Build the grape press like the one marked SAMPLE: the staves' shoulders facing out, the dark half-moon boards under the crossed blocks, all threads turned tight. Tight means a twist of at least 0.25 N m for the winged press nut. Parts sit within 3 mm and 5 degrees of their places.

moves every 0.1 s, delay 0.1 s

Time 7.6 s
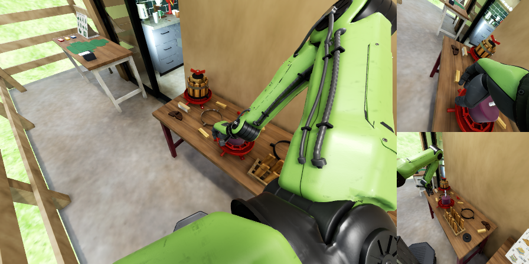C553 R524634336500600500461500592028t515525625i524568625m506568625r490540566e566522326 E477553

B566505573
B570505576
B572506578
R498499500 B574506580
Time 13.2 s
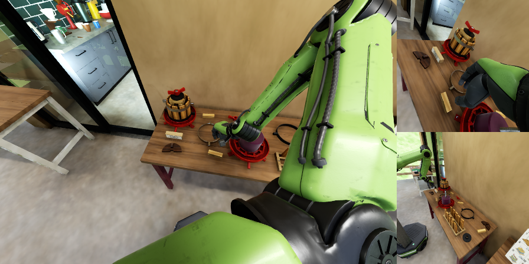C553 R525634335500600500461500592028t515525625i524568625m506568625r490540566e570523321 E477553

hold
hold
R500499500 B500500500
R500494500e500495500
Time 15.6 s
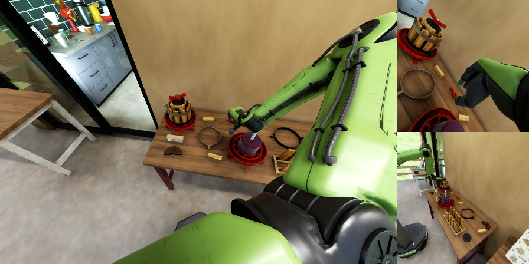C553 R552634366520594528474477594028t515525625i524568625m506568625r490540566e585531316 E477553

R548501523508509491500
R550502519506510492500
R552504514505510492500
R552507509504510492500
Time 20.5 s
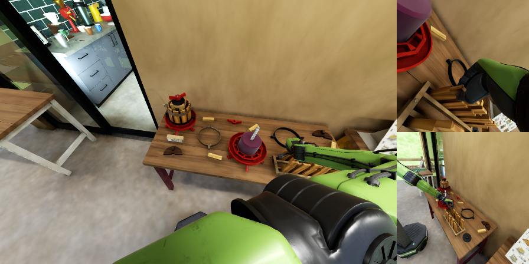C553 R634673341543590499517493598006t515536624i524557626m506557625r490540565e617574270 E477553

Rt501512496r500500497
Ri499494498r500500497
hold
Rr500500497
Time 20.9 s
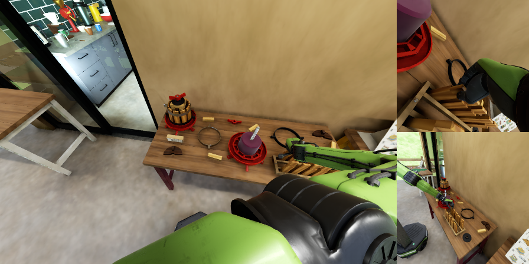C553 R634673341543590499517493598005t515537624i524557626m506557625r490540561e617574270 E477553

hold
Rr500501497
R500495500e500495500
R500489500e500489500
R499485500r500501498e500486500
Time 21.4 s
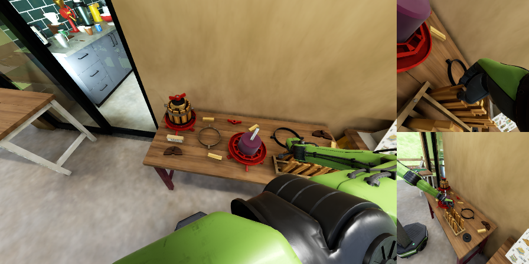C553 R635673341543590499517493598005t515537624i524557626m506557625r490541558e617574270 E477553

R499488499e500489499
hold
Rr500501499
hold
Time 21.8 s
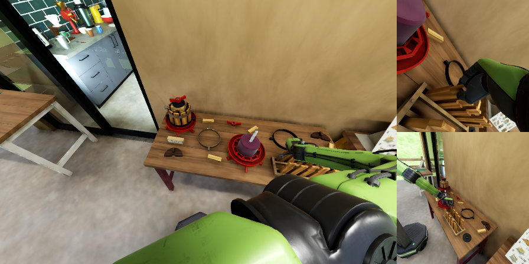C553 R634673341543590499517493598005t515537624i524557626m506557625r490542556e617574270 E477553

hold
hold
R500495500
R499492502
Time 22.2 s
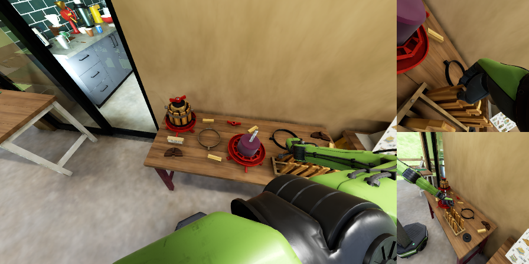C553 R635672341543590499517493598005t515537624i524557626m506557625r490543556e617573271 E477553

R497489506
R495487512502501498500
R492483523506501495500
R487479533508502493500
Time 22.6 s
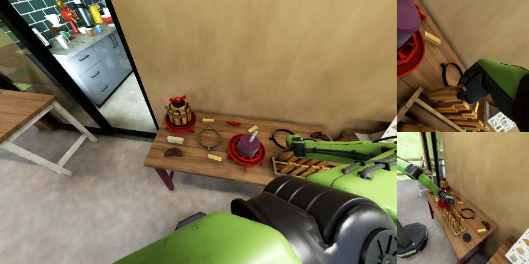C553 R633667346546589502517489598005t515537624i524557626m506557625r490543556e617569275 E477553

R482478538509502493500
R476478540507503494500
R469481539505503496500
R462482538502503498500
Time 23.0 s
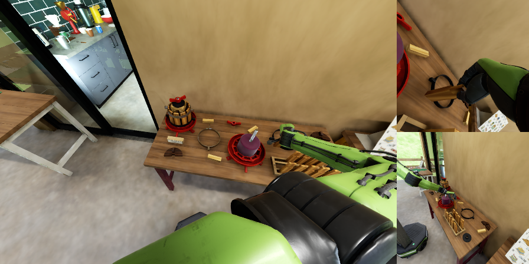C553 R624659362553585508520478595005t515537624i524557626m506557625r490543556e612587272 E477553

R457485534500502500500
R453489529498500502500
R450494523496498504500t502511497i498493498
R449499518495497505500
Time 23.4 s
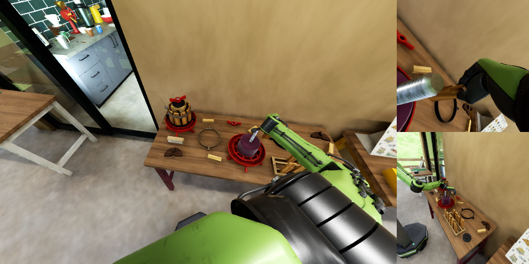C553 R605655374551586505522482596005t515537624i524557626m506557625r490543556e599605278 E477553

R451502513494497505500
R456503510494496505500
R465503507496497504500
R475502504497497503500
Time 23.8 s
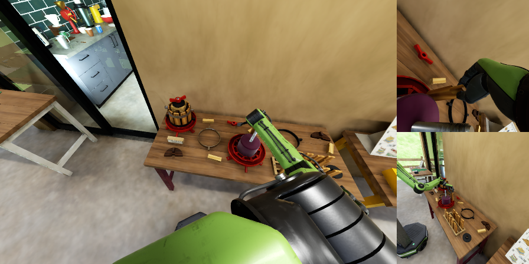C553 R587656378545590500518491598005t516536625i523557626m506557625r490543556e586614284 E477553

R487501502
hold
hold
hold
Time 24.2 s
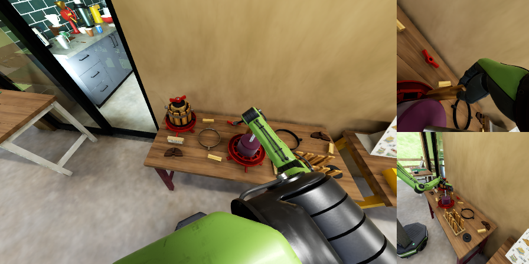C553 R584656379543590500517492598005t516536625i523557626m506557625r490543556e584616285 E477553

R498503497500499500500
R496506494499498500500
R495507493499497500500
R496505494500497500500
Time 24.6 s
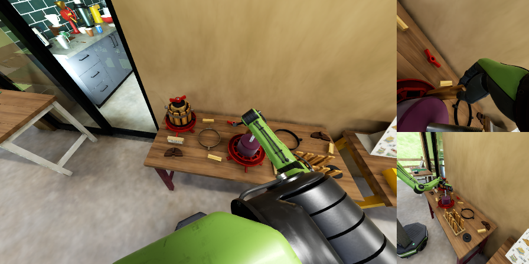C553 R583658377544590500515493599005t516536625i523557626m506557625r490543556e584616284 E477553

R497503496500498500500
hold
hold
hold
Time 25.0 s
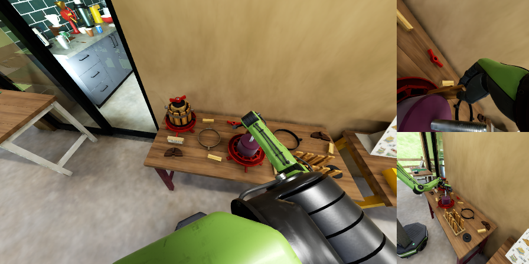C553 R582659376544590501513493599005t516536625i523557626m506557625r490543556e584617282 E477553

R500500501499499499500
hold
R499499501
hold
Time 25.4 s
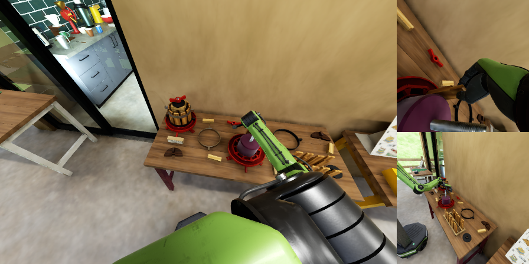C553 R582659377544590500512494599005t516536625i523557626m506557625r490543556e584617283 E477553

hold
R500500500
hold
R500504500e500504500
R500508500e500509500
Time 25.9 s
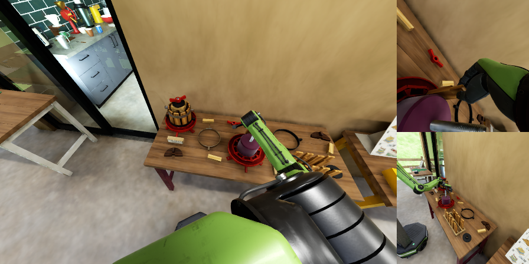C553 R582659377544590500512494599005t516536625i523557626m506557625r490543556e584617283 E477553

R500510500e500510500
hold
hold
hold
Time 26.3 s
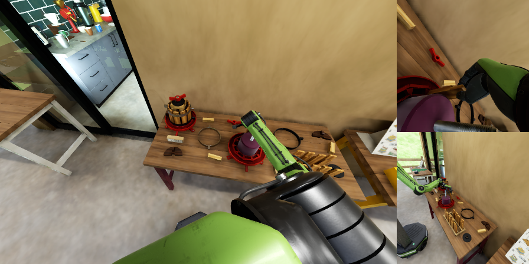C553 R582659377544590500512494599005t516536625i523557626m506557625r490543556e584617283 E477553

hold
hold
R500506500500499500500
R500511499500499501500t501509497i499495498m500497499
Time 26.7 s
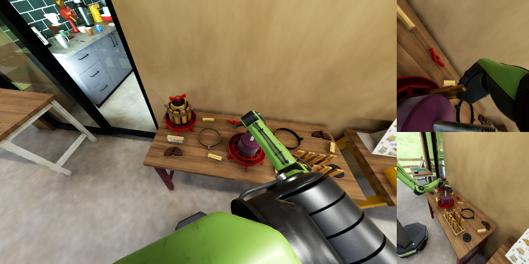C553 R582659377544590500512494599005t516536625i523557626m506557625r490543556e584617283 E477553

R499509499t500503499i500498499m500499499
Rt500499500i500501500m500501500
Rt500498500i500502500m500502500
Rt500497500i500503500m500503500
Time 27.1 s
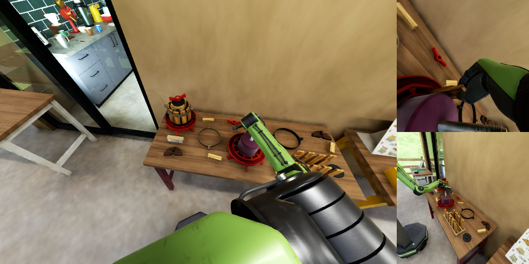C553 R582662377543590501511494599008t515535625i524558626m507558625r490543556e583618283 E477553

Rt500496500i500504500m500504500
R500500500t500492500i500509500m500508500r500498504
Ri500507500m500507500r500497506
Rr500498508
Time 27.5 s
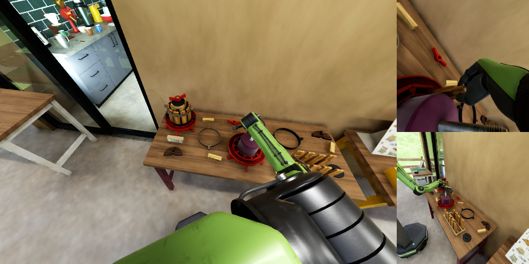C553 R582662377543590501511494599020t515529625i524565626m507564625r490542558e583618282 E477553

hold
Rr500500504
R500500500
hold
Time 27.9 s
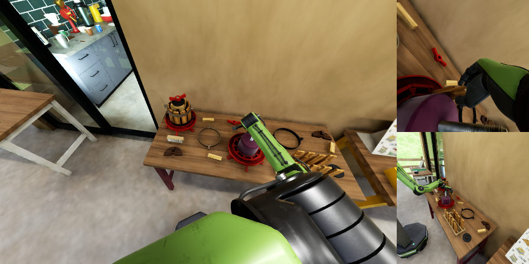C553 R582662377543590501511494599026t515526625i524567626m507567625r490540565e583618282 E477553

hold
hold
R500498500
R500493500e499493501
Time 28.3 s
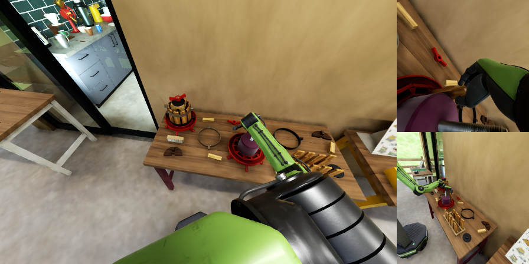C553 R582662377543590501511494599026t515526625i524567626m507567625r490540566e583618282 E477553

R499488500e499488501
R499487500e499487500
hold
hold
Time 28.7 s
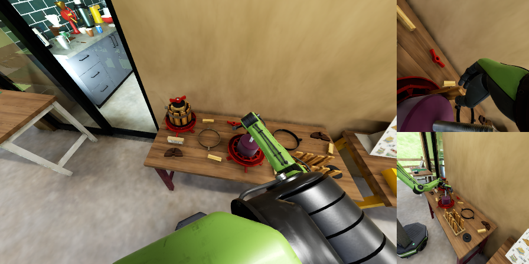C553 R582662377543590501511494599026t515526625i524567626m507567625r490540566e583618283 E477553

hold
R500500500
hold
R501498500
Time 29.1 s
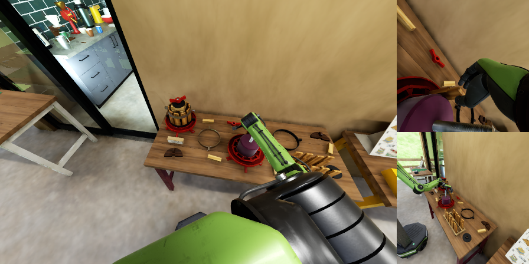C553 R582662377543590501511494599026t515526625i524567626m507567625r490540566e583618282 E477553

R507491503503501499500
R516484505506501498500
R527481503507502497500
R536483496507503496500
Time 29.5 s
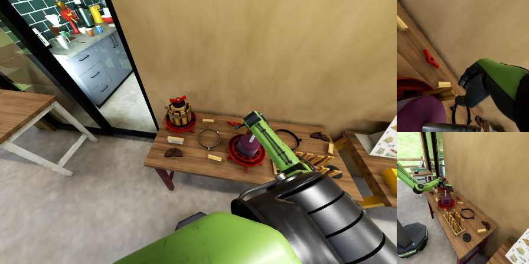C553 R588657378546589506512487598026t515526625i524567626m507567625r490540566e589614282 E477553

R542490485506505496500
R545498475504506496500
R544505468501506495500
R541508464499505495500
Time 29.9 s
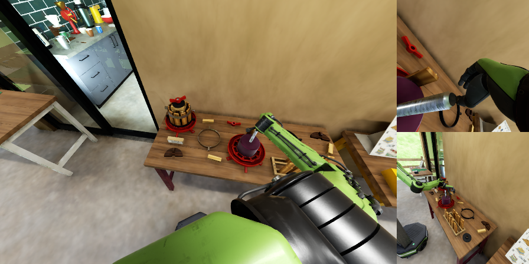C553 R606655370552585507519481596026t515526625i524567626m507567625r490540566e603601275 E477553

R538511461497504495500
R535512459497503495500
R532513457496503496500
R529513455495503496500
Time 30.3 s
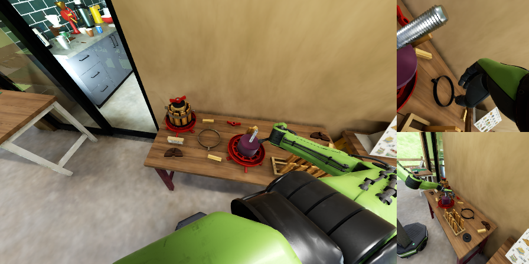C553 R621659353557582502522483596026t515526625i524567626m507567625r490540566e614584270 E477553

R525515453494502497500
R521516452493501498500
R515517453492501499500
R511516457492501500500
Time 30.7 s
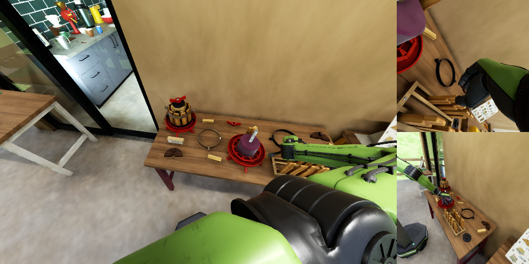C553 R630665334560580493523491597026t515526625i524567626m507567625r490540566e617567275 E477553

R506514465494501502500e498486510
R503510475495501502500e499492506
R501506485e500499500
hold
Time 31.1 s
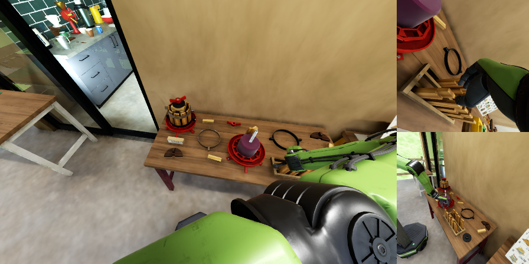C553 R631669324558580488523498597026t515526625i524567626m507567625r490540566e616563279 E477553

hold
hold
R500505500499499503500
R501509500498498505500
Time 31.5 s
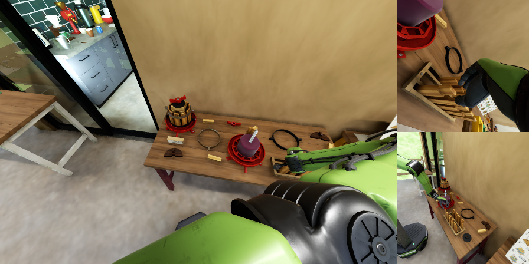C553 R631670323557581487523499597026t515526625i524567626m507567625r490540566e617564279 E477553

R502511500498498507500
R501510500499498507500
R501509501499498508500
R500509501498498508500
